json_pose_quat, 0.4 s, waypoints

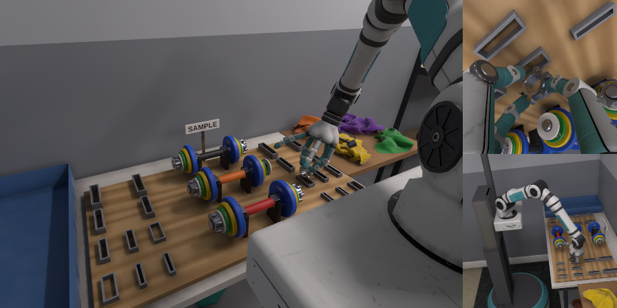R 537 -252 93, 0 43 -90, 0 90 43, 158, tips 0 -43 147, 22 -5 150, 69 95 129, -69 94 129, -22 -6 150. Base. Camera -9 324 561, 76 -41 -50, -46 -89 1
{"arm": {"position": [0.537, -0.252, 0.093], "rotation": [0.001, 0.002, -0.975, -0.222], "gripper": 0.158, "thumb": [0.000, -0.043, 0.147], "index": [0.022, -0.005, 0.150], "middle": [0.069, 0.095, 0.129], "ring": [-0.069, 0.094, 0.129], "little": [-0.022, -0.006, 0.150]}, "base": [0.000, 0.000, 0.000]}

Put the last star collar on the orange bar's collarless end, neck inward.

{"arm": {"position": [0.575, -0.193, 0.119], "rotation": [0.003, 0.001, -0.965, -0.262], "index": [0.009, -0.003, 0.144], "ring": [-0.069, 0.095, 0.129], "little": [-0.010, -0.004, 0.145]}, "base": [0.000, 0.000, -0.001]}
